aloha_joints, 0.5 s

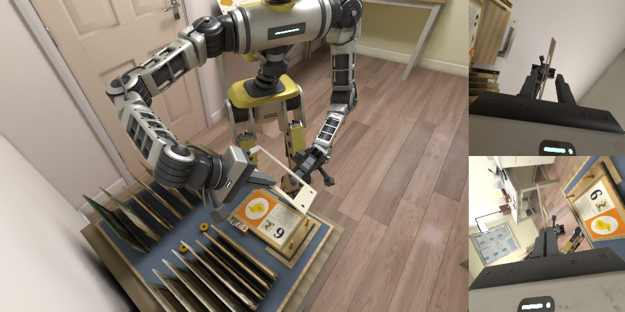R joints 75 58 -75 79 -44 73 11, 501 -208 223, 1 84 -55, 2 -55 -83, 2. L joints 13 9 -51 84 18 31 -72, 444 -97 144, 60 -66 45, -2 55 84, 36. Torso joints 387. Base. Camera 804 -340 642, -69 14 -71, 28 96 -7
[0.219, 0.152, -0.894, 1.467, 0.306, 0.545, -1.252, 0.33, 1.305, 1.006, -1.310, 1.378, -0.761, 1.269, 0.186, 0.02, 0.387, 0.000, 0.000, 0.000]

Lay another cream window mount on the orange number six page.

[0.279, 0.089, -0.885, 1.425, 0.307, 0.498, -1.248, 0.33, 1.305, 1.006, -1.310, 1.379, -0.761, 1.269, 0.186, 0.00, 0.387, 0.000, 0.000, 0.000]
